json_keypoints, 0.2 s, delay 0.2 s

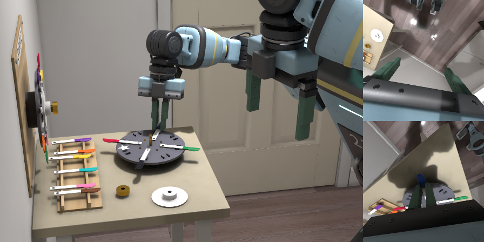R 374 -504 44, 21 21 -96, -73 69 -1, 11. L 475 53 322, 0 0 -100, 0 100 0, 110. Base. Camera 1056 701 735, -47 -76 -44, -85 53 0
{"right": {"points": [349.2, -528.2, 159.2, 385.4, -514.1, 44.7, 363.1, -493.0, 44.3]}, "left": {"points": [474.5, 52.8, 442.2, 474.5, 117.8, 322.2, 474.6, -12.2, 322.2]}, "base": [0.0, 0.0, 0.000]}

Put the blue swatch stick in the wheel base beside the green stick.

{"right": {"points": [348.8, -528.7, 158.5, 393.3, -522.6, 44.0, 354.3, -485.6, 43.4]}, "left": {"points": [474.5, 52.7, 442.2, 474.5, 117.7, 322.2, 474.6, -12.3, 322.2]}, "base": [0.1, -0.1, 0.000]}
